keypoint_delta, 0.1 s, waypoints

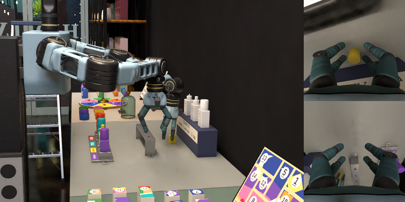R 16 375 1442, 0 100 1, -99 0 -12, 48, tips 18 -32 131, 19 32 131, -19 31 131, -19 -31 131. L 81 485 1737, -8 100 0, 8 0 100, 42, tips 19 29 131, 19 -29 131, -19 -29 131, -19 29 131. Base. Camera 523, 0 19 98, 100 -2 0

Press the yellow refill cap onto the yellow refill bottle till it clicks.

R499499500496501499504500500t500500500i500500500m500500500r500500500 L500506500498499488501499514t500494500i500508500m500508500r500492500 B500500500
